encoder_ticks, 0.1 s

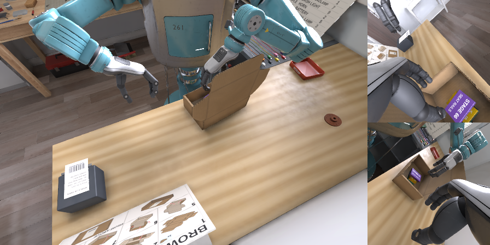R joints 89 47 -65 97 111 -77 -69, 512 -154 974, 26 10 -96, -38 93 0, 56, tips 16 11 124, 22 82 125, 4 82 125. L joints 63 39 -50 135 65 -90 20, 389 93 908, -5 9 -100, -51 85 10, 56, tips 15 -11 124, 21 -82 126, 4 -82 126. Torso joints 226. Base. Camera 871 2 1369, -54 -4 -84, -1 100 -4
3066,2584,1306,3156,3311,1167,1265,56,16,11,124,22,82,125,4,82,125,2767,2494,1476,3584,2789,1029,2277,56,15,-11,124,21,-82,126,4,-82,126,226,0,0,2048

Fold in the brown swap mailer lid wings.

3066,2586,1307,3159,3311,1167,1266,57,15,11,124,22,82,125,4,83,126,2766,2495,1475,3586,2788,1029,2280,56,15,-10,124,21,-82,126,4,-83,126,226,-2,-4,2058
